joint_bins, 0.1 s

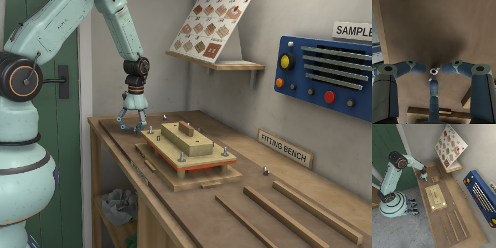R joints -29 33 109 -6 32 53, 399 230 30, -1 0 -100, 95 -33 0, 34, tips 0 -25 132, 21 13 132, -21 13 132. Torso joints 291. Base. Camera -24 -1071 475, 43 86 -29, 90 -43 6

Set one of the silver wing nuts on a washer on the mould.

128 130 128 128 127 128 61 128 128 128 128 128 128 128 128 128 128 128 128 128
